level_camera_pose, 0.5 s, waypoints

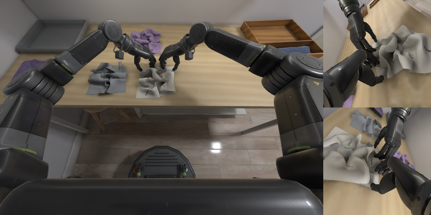R 39 455 447, -3 100 1, -95 -3 31, 40, tips 15 19 124, 21 74 125, 4 74 125, -13 75 122, -28 77 109. L -83 455 442, 2 100 0, -97 2 -23, 40, tips 15 -20 124, 21 -74 125, 4 -74 125, -13 -75 121, -28 -77 109. Base. Head 0 55. Camera 474, 0 91 42, 100 0 0
R510614362497600501405497531040t500500500i500500500m500500500r500500500l500500500 L479614361502600500403502477040t500500500i500500500m500500500r500500500l500500500 B500500500 E500500

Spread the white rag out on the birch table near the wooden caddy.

R510615362497600501405497530038t500502500i500497500m500497500r500497500l500497500 L479615361502600500403502477038t500498500i500502500m500502500r500502500l500503500 E501500
